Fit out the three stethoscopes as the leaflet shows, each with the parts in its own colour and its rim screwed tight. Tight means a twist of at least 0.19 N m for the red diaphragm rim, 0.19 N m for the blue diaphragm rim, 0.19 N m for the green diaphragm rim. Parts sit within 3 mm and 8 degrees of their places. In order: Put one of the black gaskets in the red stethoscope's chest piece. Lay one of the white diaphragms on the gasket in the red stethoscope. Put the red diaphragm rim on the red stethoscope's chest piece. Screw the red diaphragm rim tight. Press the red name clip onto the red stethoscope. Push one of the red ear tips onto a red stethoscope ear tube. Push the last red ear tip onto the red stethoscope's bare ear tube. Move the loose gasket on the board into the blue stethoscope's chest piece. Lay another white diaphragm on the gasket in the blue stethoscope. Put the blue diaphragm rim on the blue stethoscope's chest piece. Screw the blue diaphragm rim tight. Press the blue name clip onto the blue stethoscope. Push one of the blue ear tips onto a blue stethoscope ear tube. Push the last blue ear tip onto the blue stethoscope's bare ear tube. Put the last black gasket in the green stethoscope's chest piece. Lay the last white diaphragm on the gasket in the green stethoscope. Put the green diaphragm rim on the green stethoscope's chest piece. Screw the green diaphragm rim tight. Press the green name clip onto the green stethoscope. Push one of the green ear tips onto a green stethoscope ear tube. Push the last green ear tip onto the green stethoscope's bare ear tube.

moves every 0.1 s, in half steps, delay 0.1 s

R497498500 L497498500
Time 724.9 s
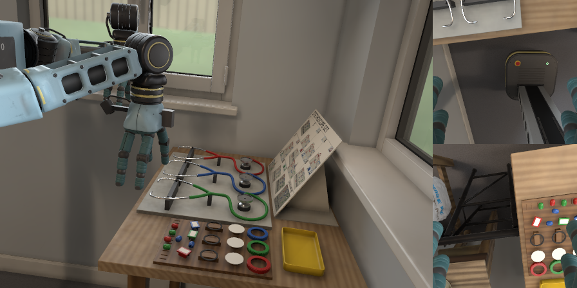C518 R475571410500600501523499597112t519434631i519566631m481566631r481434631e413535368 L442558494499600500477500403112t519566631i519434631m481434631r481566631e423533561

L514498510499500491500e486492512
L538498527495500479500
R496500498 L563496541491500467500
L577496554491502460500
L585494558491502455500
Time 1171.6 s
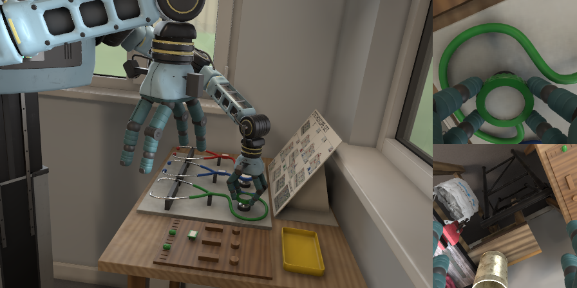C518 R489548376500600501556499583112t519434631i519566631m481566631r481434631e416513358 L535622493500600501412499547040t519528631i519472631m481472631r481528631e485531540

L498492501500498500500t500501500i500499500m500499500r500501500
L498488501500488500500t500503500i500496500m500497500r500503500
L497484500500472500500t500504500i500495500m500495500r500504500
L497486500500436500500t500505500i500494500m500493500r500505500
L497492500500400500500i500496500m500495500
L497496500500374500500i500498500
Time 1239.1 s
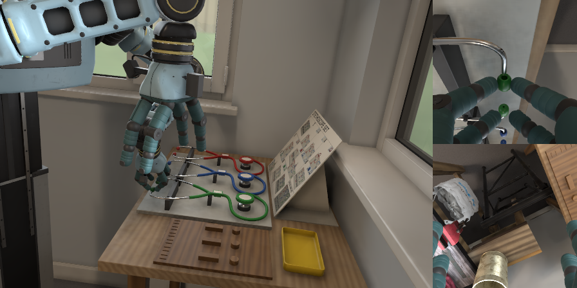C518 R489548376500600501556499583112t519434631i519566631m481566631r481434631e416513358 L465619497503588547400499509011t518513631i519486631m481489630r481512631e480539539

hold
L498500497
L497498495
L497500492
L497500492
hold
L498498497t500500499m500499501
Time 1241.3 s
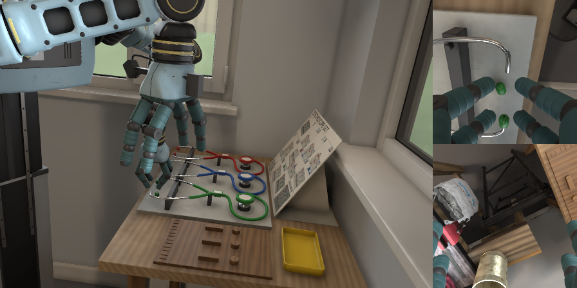C518 R489548377500600501556499583112t519434631i519566631m481566631r481434631e416513358 L465617495501599514400500505018t518517631i519483631m481483631r481517631e477526552

L502492506452494504500
L503494508452494504500
L501496509452494504500
L501496509452494504500
L501498512452494504500
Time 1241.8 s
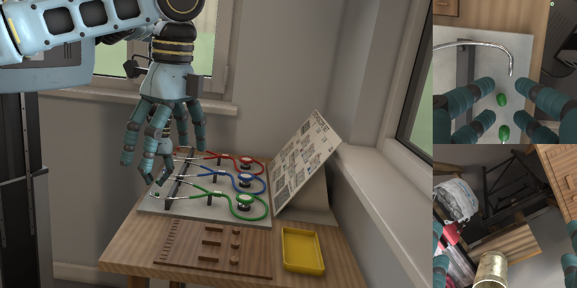C518 R489548376500600501556499583112t519434631i519566631m481566631r481434631e416513358 L466616495498598482400498501018t518517631i519483631m481483631r481517631e470509561

L501498512450494506500
L501500512451494507500
L501500512450494506500
L502500510452492504500
L501504512458488495500
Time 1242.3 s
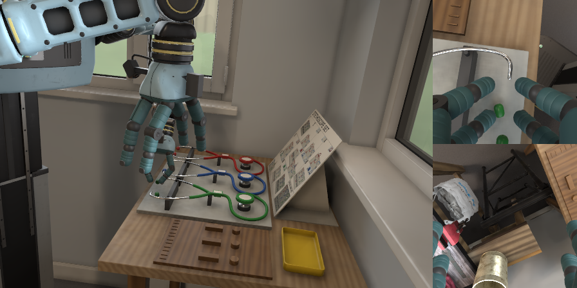C518 R488548377500600501556499583112t519434631i519566631m481566631r481434631e416513358 L466616496494587451400493499018t518517631i519483631m481483631r481517631e468501563

L499508508463484489500
L497512507471476479500
L497514510477472474500
L499516508483474475500
L499514508489478478500
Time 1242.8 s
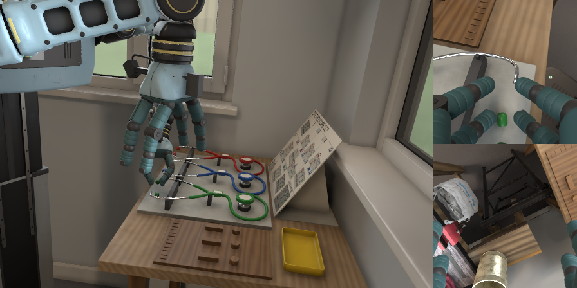C518 R488548377500600501556499583112t519434631i519566631m481566631r481434631e416513358 L467617497509573433401500487018t518517631i519483631m481483631r481517631e467504563

L499510506
L497504502497492492500
hold
L497500500
hold
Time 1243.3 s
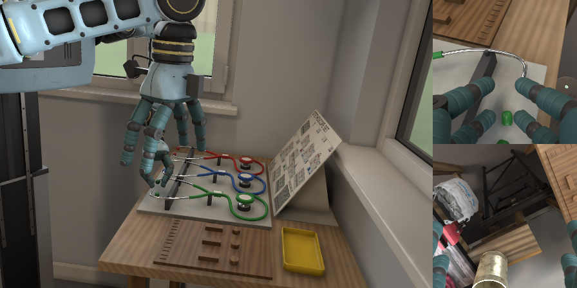C518 R489548376500600501556499583112t519434631i519566631m481566631r481434631e416513358 L468618498520570431403507479018t518517631i519483631m481483631r481517631e468508563

hold
L498506497500498500500
L499512496501496502500
L498522494502494503500
L499526496504494502500
L499528496
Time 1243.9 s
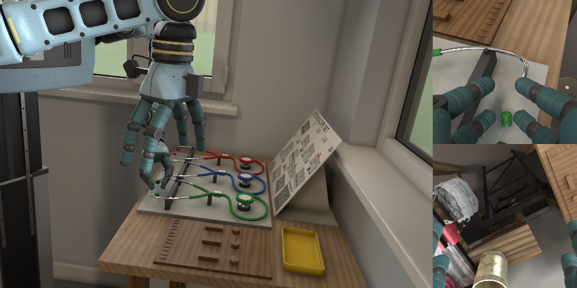C518 R489548376500600501556499583112t519434631i519566631m481566631r481434631e416513358 L468620497521570432403506477018t518517631i519483631m481483631r481517631e468510563

L498526497501498502500
L498522497
L496518498
hold
hold
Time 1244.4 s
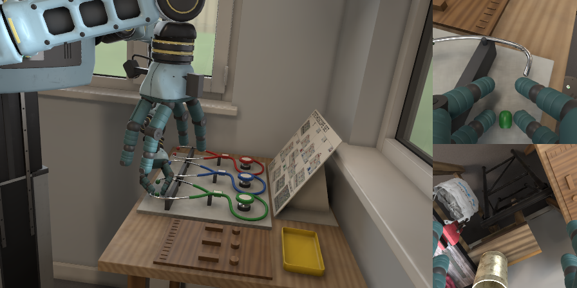C518 R489548376500600501556499583112t519434631i519566631m481566631r481434631e416513358 L468625497521571432403505476018t518517631i519483631m481483631r481517631e469515562

Lr500501501
hold
Lr500502502
hold
Lt500496500i500504500m500504500r500498502
Lt500497499i500505498m500506498r500498499
Lt500496499i500507498m500508498r500495499
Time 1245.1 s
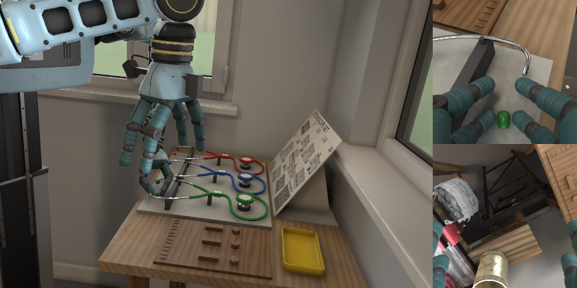C518 R488548376500600501556499583112t519434631i519566631m481566631r481434631e416513358 L468625496521571432403505475017t518516631i519483631m481484631r481515630e469515561

Lt500496499i500506498m500507498r500494498
hold
hold
hold
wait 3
L501502502
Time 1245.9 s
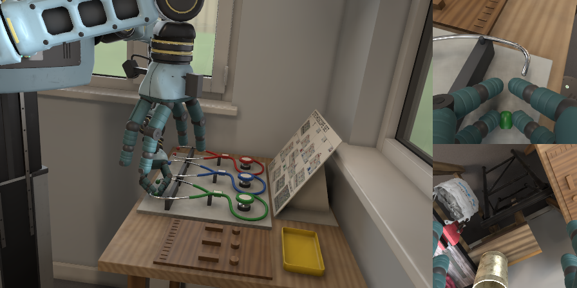C518 R488548376500600501556499583112t519434631i519566631m481566631r481434631e416513358 L468625496521571433403505475004t518511630i519491629m481488630r481514630e469515561

L501498502
L501496502
L500490500
L498484501t500502501i500496502m500498501r500499501
L497478500r500499501
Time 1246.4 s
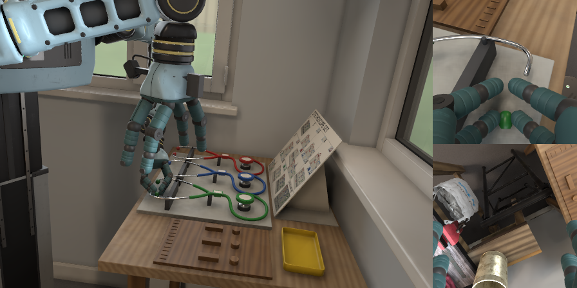C518 R489548377500600501556499583112t519434631i519566631m481566631r481434631e416513358 L468625497521571433403505476004t518511630i519491629m481488631r481514630e469515562

L497482500t500502501
Lr500498500
hold
hold
hold
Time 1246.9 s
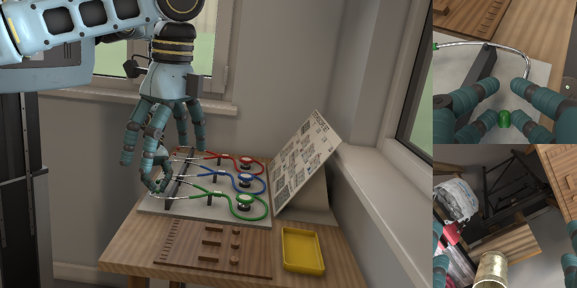C518 R489548376500600501556499583112t519434631i519566631m481566631r481434631e416513358 L468622497521571433403505476009t518513631i519487631m481486632r481513632e469512562

L497490500
L496480501m500501499
L496472501m500502499
L496468501501498502500r500498499
L499472498500494514500
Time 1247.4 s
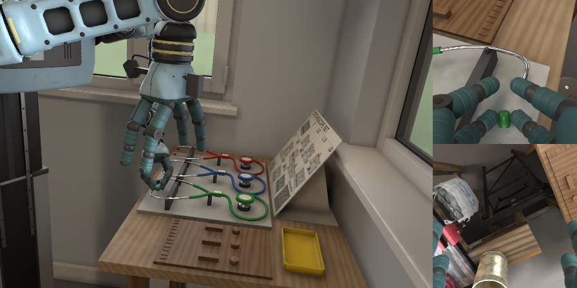C518 R489548376500600501556499583112t519434631i519566631m481566631r481434631e416513358 L468619497521571433403505476009t518513631i519487631m481486631r481513632e468510563

L502476499501490529500
L504482499500486539500
L504484499501484546500
L506486498503482547500m500502499
L506488498504482548500m500503499
